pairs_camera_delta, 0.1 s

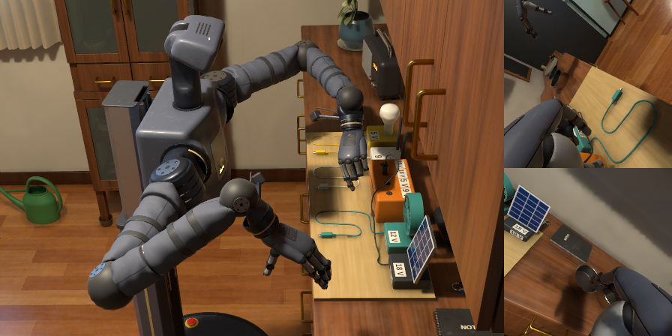R 90 214 1458, 4 83 56, 99 6 -16, 96, tips 15 -12 123, 21 106 124, 4 106 125, -13 107 122, -28 104 102. L 274 35 1929, 28 87 41, 29 -48 82, 23, tips 15 -21 124, 15 -73 126, 7 -44 74, -10 -40 65, -22 -39 59. Base. Camera 2130, -4 -83 -56

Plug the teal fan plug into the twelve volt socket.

R: position x=+0 y=+0 z=+0 rotation rx=+0.1 ry=+0.0 rz=+0.0 thumb thumb_x=+0 thumb_y=+0 thumb_z=+0 | L: position x=-12 y=+20 z=-12 rotation rx=+2.3 ry=-6.9 rz=+6.4 grip=-1 thumb thumb_x=+0 thumb_y=+0 thumb_z=+0 index index_x=+0 index_y=+0 index_z=+0 middle middle_x=+0 middle_y=+0 middle_z=+0 ring ring_x=+0 ring_y=+0 ring_z=+0 little little_x=+0 little_y=+0 little_z=-1 | base forward=+0 left=+0 turn_left=+0.0
